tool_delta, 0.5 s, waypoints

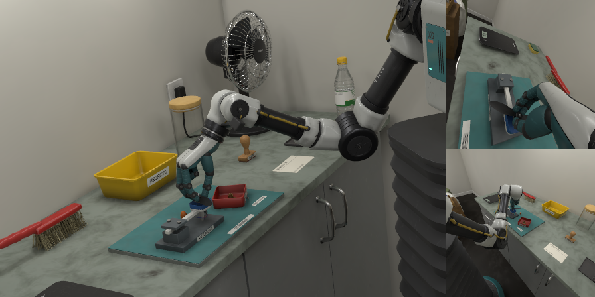R -147 649 1637, -1 100 -9, -93 -5 -36, 9, tips 15 35 124, 24 58 125, 6 60 125, -10 43 56, -22 42 51. Base. Camera 742, -4 31 95, 99 14 0

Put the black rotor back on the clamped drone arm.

R501500502497498540491t501511497i499498499m500494497r500499500l500500500 B500500500
